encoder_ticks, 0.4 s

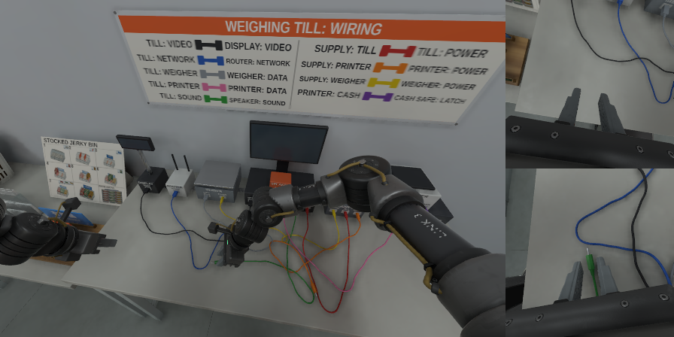R joints 76 3 -112 95 -38 -11 -101, 412 106 36, -4 50 -87, 100 8 -1, 23. L joints 100 82 -118 133 -54 -26 -58, 410 428 149, 42 -7 -90, -17 -99 0, 30. Torso joints 787. Base. Head 0 42. Camera 134 1 689, 74 0 -67, 0 -100 0
2915,2085,777,3124,1615,1918,904,23,3185,2979,704,3556,1437,1751,1391,30,787,0,0,2048,2048,2529

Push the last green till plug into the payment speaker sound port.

2891,2074,765,3089,1632,1917,879,23,3185,2979,704,3556,1438,1752,1390,30,787,0,0,2048,2048,2529
